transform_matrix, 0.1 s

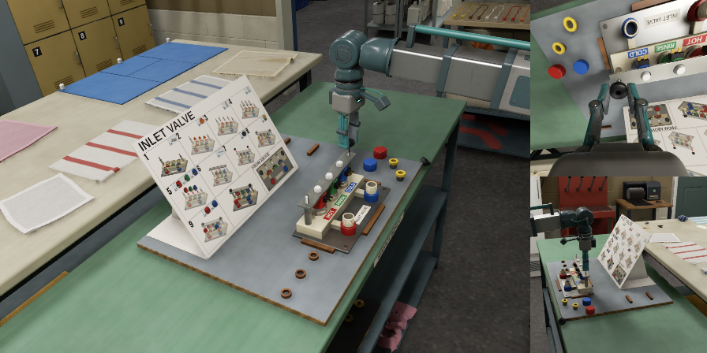R 678 3 155, 0 0 -100, 19 98 0, 28. Camera 288 939 709, 48 -69 -54, -85 -52 -9
matrix: -0.983 0.185 0.001 0.678 0.185 0.983 -0.004 0.003 -0.002 -0.004 -1.000 0.155; gripper: 0.028

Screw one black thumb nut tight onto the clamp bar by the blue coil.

matrix: -0.983 0.186 0.001 0.679 0.186 0.983 -0.005 0.003 -0.002 -0.004 -1.000 0.153; gripper: 0.017
